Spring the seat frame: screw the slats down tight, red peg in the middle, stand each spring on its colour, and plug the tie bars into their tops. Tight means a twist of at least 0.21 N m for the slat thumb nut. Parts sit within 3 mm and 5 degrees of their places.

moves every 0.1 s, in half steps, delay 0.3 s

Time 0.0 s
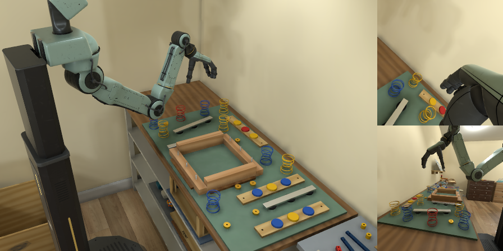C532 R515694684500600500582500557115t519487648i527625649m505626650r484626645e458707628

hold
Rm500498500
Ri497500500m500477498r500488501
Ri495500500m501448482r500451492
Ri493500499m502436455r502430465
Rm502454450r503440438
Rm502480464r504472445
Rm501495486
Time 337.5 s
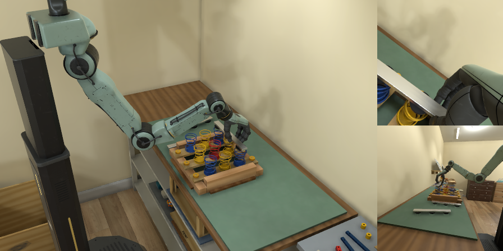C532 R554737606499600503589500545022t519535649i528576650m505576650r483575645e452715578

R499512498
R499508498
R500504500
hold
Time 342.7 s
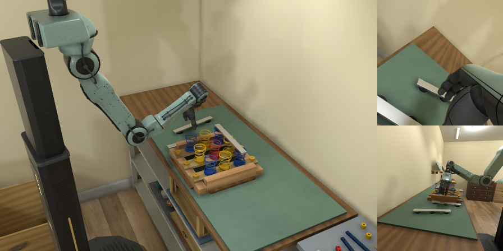C532 R502749657511599505460500592078t519508649i527605650m505605650r483606645e439719591

R499528498
hold
hold
hold
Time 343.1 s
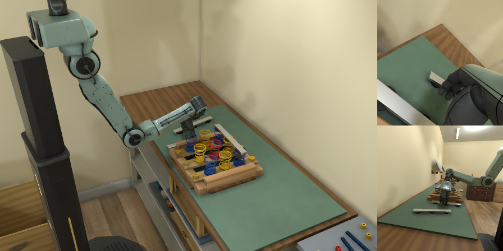C532 R501764657511599505459500591077t519509649i527605650m505605650r483606645e437721590

R502508499t500498500
R502516499
R500518500
R500516500t500497500
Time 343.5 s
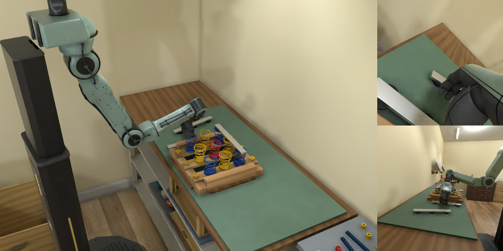C532 R501765657511599505459500591077t519509649i527605650m505605650r483606645e437721590

R502510499
R500504500t501497499
R496504505
R493504513
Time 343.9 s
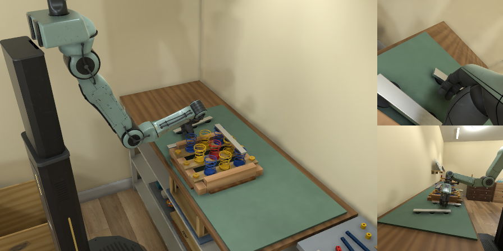C532 R501768657511599505459500591077t519508649i527605650m505605650r483606645e436721590

R492502519
R490502520t501502500
R490502520t501503501
R492500519t500504501
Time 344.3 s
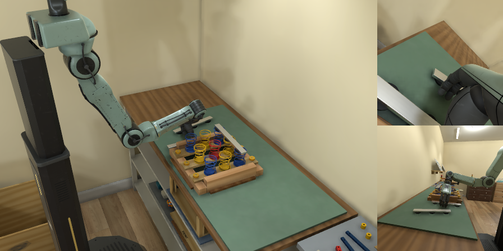C532 R500768660511599504459501591082t519504648i527605650m505605650r483606645e436721591

R494500512
Rt500506501
Rt500506500
Rt501506500
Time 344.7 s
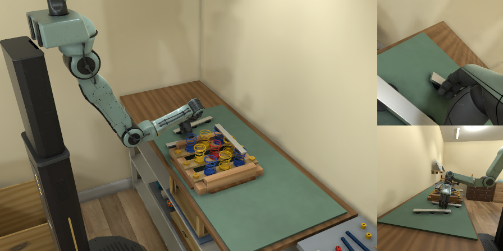C532 R499768663511599505459500591082t519504648i527605650m505605650r483606645e436721592

R501500502t501502500i500499500m501498500r500498500
R501496502t500499500i500495500m501495500r500494500
R503490500t500498500i500492500m500491500r500491500
R508490497i500490500m500490500r500489500
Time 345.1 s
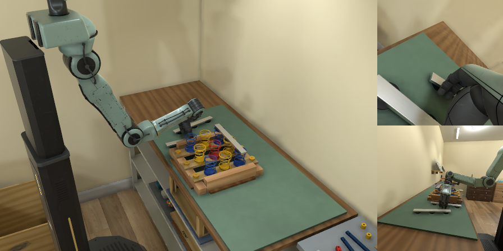C532 R499768663511599505459500591079t520507648i527605650m505605650r483605645e436721592

R514494495i500490500m500489500r500489500
R516498495t500506500i500499500m500500499r500496500
R516498495t501517500i500495499m500499499r500498500
R515498496t500503500i500497500m500497500r500498500
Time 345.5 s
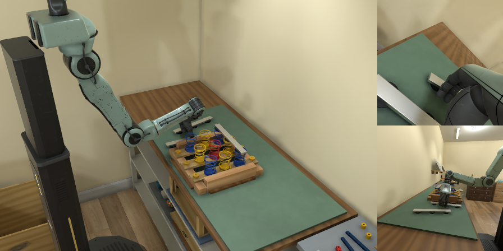C532 R500766663511599505459500591069t520505649i527594650m505593650r483593645e437720592

R515498496t500501500i500495500m500496501
R516496495t499500500i500498500m500496501
R516496495500502500500t500506500
R514498495t500506500m500499500
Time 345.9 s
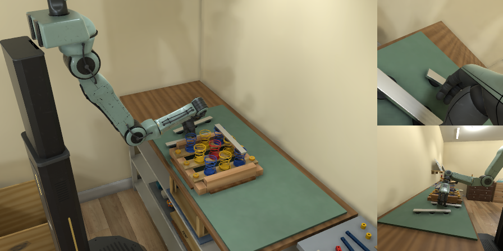C532 R504766662511599505459500591058t520513649i527590650m505590650r483590645e440719592

R514498495t500506500
R515498496t500506500
R515498496t500508499i500496500m500498499
R516498495t501516498i500491499m500495499
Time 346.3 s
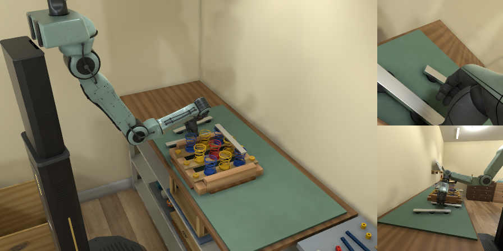C532 R507765661511599505460500592050t520519649i527588650m505589650r483589645e442718593

R515498496t499500500i500501500m500501500
R508498497499502498500t499496501
hold
R500500500500500500500t500497500m500501500
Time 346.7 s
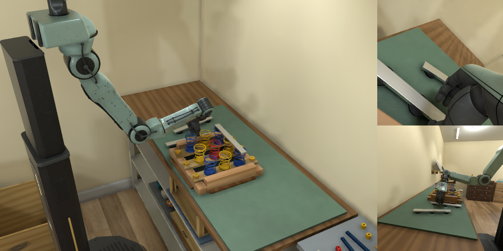C532 R510765660511599505460499592034t520531648i527583649m505586649r483589645e445717593

hold
hold
hold
hold
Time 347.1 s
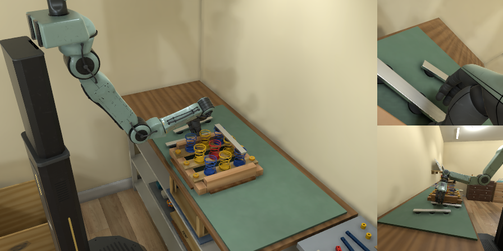C532 R511765660511599505461500592046t519524649i527588650m505589650r483589645e445717593

hold
R498500501
hold
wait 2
R498514504t500503500i500497500m500497500r500497500
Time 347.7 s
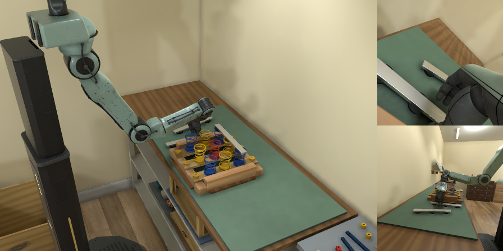C532 R511765660511599505461500592046t519523648i527588650m505589650r483589645e444717593

R498526507500498500500t500505500i500496500m500495500r500496500
R498524504i500496500r500496500
R500514503t500504500i500496500m500495500r500496500
R498508501t500503500i500496500m500495500r500496500
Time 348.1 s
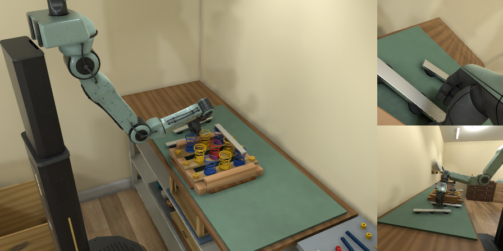C532 R510768660511599505460500592041t519526648i527586650m505586650r484587645e444717593

Rt500503500i500496500m500495500r500496500
Rt500503500i500496500m500495500r500496500
Rt500504500i500496500m500495500r500496500
Rt500504500i500496500m500495500r500496500
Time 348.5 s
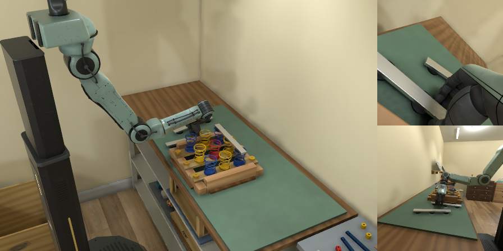C532 R510770661511599505460500592031t519530648i527581650m505580650r484582645e444717593

Rt500504500i500496500m500501500r500496500
Rt500499500i500496500r500496500
Rt500506499i500498500m500497499r500494500
R500498500t501517495i500492497m500493498
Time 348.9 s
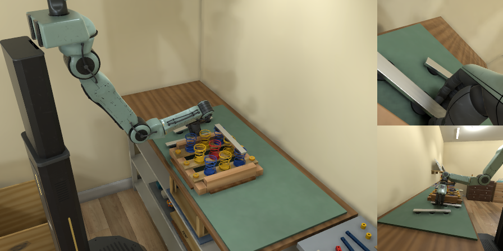C532 R510770661511599505460500592025t520532649i527577650m505577650r484577645e444717593

R500478500t503529491i500487495m500490497r501497499
R500452500t503531490i500485495m500491497r501496499
R500422500i499483495m500491497
R502404499t501529490i499482494m501490496r500497499
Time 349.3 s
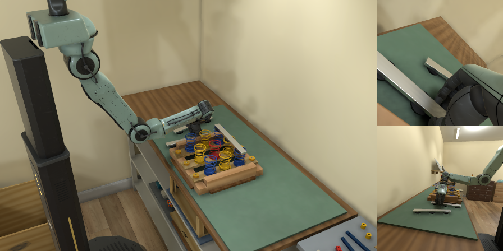C532 R510768661511599505460500592022t520534648i527576650m505575650r484573645e444717593

R504394495500504500500r500496499
R504396489498508501500r500497499
R512406473500518503500
R520420457500530503500
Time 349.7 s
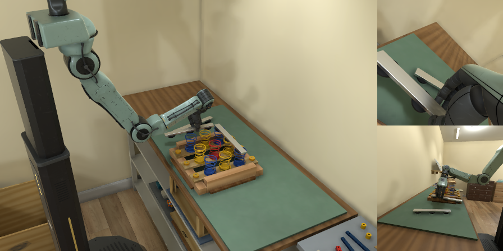C532 R510749660512599505461500592022t521535649i527577650m505575650r484572645e447715594

R521444448500536503500
R521466446500538503500t499529490
R521480446498536501500
R524486446500536500500
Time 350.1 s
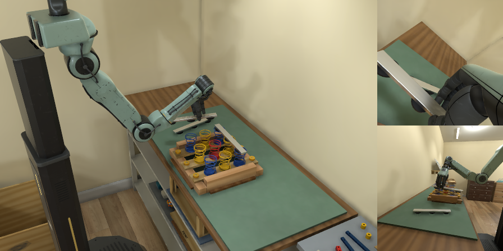C532 R514731652512599503480500598022t521535649i527577650m506575650r484572645e449715592

R524492446500538500500
R522496447500538503500
R521500446498536501500
R521500446500536500500
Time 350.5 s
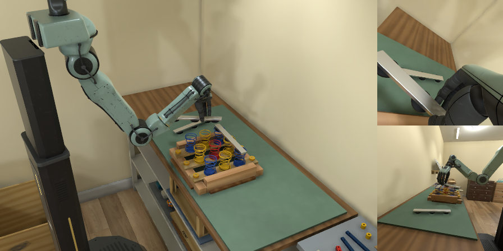C532 R519728640512599500509499600022t521535649i527577650m506575650r484572645e446717586

R522500447500538500500
R524502446500538500500
R522502447500536500500
R521504446500536500500t498529490
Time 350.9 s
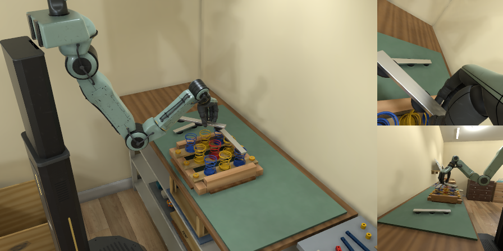C532 R524728627510599497537499593022t521535649i527577650m506575650r484572645e443719582

R521504446500536500500
R522502447500538500500
R522502447500538500500
R522502447500536500500
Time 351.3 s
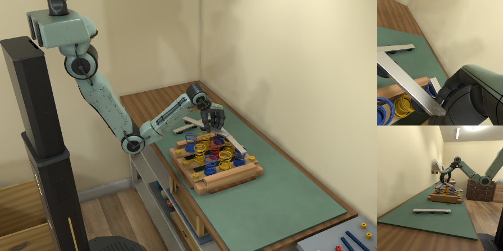C532 R529729615509599495562499579022t521535649i527577650m506575650r484572645e440721579

R521504448500534500500
R520508454500532500500
R514514466500522500500
R508516478500514500500
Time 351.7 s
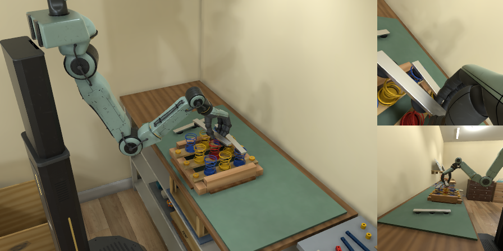C532 R534730603507600493581499558022t521535649i527577650m506575650r484572645e438722577

R503510490
hold
hold
R498508501498498501500t498528490m500491497
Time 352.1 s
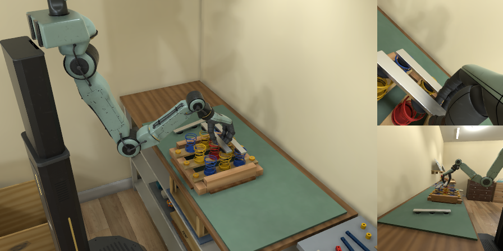C532 R536733598505600493588499548022t521535649i527577650m506575650r484572645e437722576

R498516501498496504500
R500516500501496504500
R500512500501498502500
R500512500
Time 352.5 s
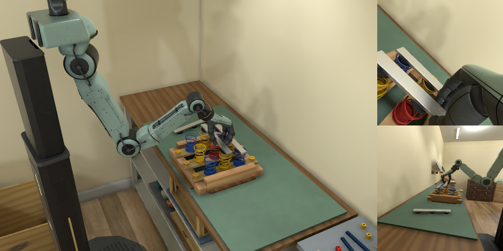C532 R536735598504600492587501549022t520535649i527577650m505575650r484572645e437722576

R498514501
R498512501
R500508500
R500504500
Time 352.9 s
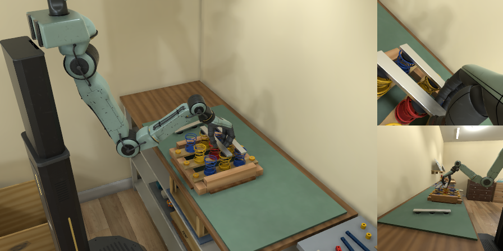C532 R536739598503600492587501550022t520535649i527577650m505575650r484573645e436723576

R500500500
hold
Rt497528490m501490496
R500500500t498522493i500487496m501493497r500497499
Rt499507498i500495499m500497499r500499500
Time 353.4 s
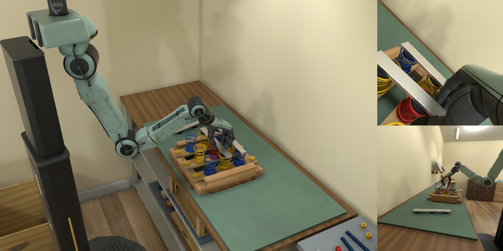C532 R536740598504600492587501550022t520535649i527577650m505575650r484573645e435723576

Rt501500500i500501500m499500500r500501500
Rt500499500m500501500
Ri500501500r500501500
Ri500501500m500501500r500501500
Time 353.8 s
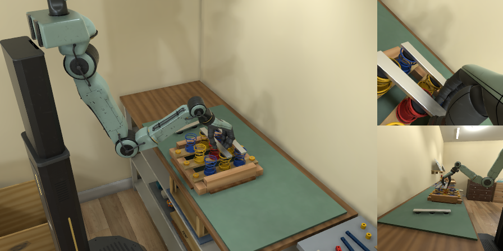C532 R536740598504600492587501550023t520534649i527577650m505575650r483573645e435723576

Rt500498500i500503500m500503500r500504500
Rt499494500i500507500m500508500r500509500
Rt499491500i500509500m500510500r500511500
Ri500508500m500509500r500511500
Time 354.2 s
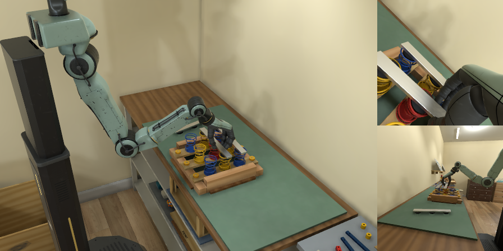C532 R536740598503600492587501550027t520532649i527579650m505578650r483575645e435723575

Ri500504500
Rt500499500
R500498500
R500482500
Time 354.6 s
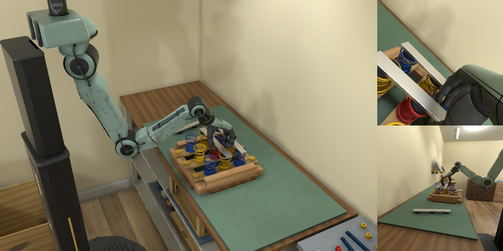C532 R536740598503600492587501550046t519524649i527589650m505588650r483588645e435723575

R499464506500502500500
R500452523500508500500
R500452543500514500500
R508462569499522498500
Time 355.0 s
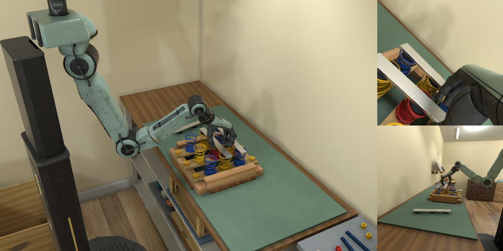C532 R536736599504600492587501549046t519523649i527589650m505589650r483589645e437722576

R519482589498530501500
R526496602498530501500
R528506602499530498500
R528512602500530497500
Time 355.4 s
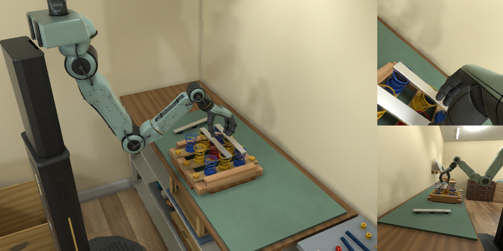C532 R538728613502600491594501534046t519523649i527589650m505589650r483589645e442719584

R528514602500530497500
R524516603499532498500
R520518604499532498500
R507520601500534497500
